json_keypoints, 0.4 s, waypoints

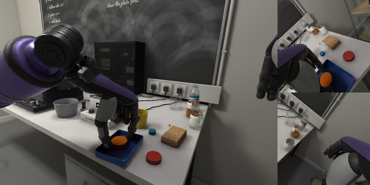R 806 -434 943, 0 0 -100, 100 0 0, 168, tips 26 -18 216, 37 182 218, 7 183 219, -22 184 213, -49 181 180. L 619 -15 770, 0 0 -100, -96 26 0, 38, tips 26 -40 218, 26 -129 219, 11 -79 109, -17 -75 98, -39 -73 89. Camera 270 -289 1045, 84 48 -24, 51 -86 4
{"right": {"points": [806.4, -433.8, 1062.7, 712.2, -434.0, 942.9, 900.2, -434.0, 942.5], "thumb": [26.1, -18.5, 216.2], "index": [36.9, 182.3, 218.3], "middle": [6.9, 183.1, 219.3], "ring": [-21.9, 183.8, 212.8], "little": [-49.1, 180.7, 180.0]}, "left": {"points": [618.3, -14.9, 890.3, 590.8, -7.4, 770.2, 646.8, -22.6, 770.5], "thumb": [26.5, -39.8, 217.5], "index": [26.1, -129.2, 219.4], "middle": [11.2, -78.7, 109.4], "ring": [-17.0, -74.8, 97.8], "little": [-39.4, -73.5, 88.6]}}

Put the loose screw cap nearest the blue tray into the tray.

{"right": {"points": [806.4, -433.8, 1062.7, 712.2, -433.9, 942.9, 900.2, -434.0, 942.6]}, "left": {"points": [618.6, -29.7, 927.7, 590.7, -21.3, 807.6, 647.3, -38.8, 807.8], "thumb": [26.5, -37.6, 217.5], "index": [26.1, -126.8, 219.4], "middle": [11.1, -77.7, 119.4], "ring": [-17.3, -73.7, 103.8], "little": [-38.1, -70.4, 96.6]}}
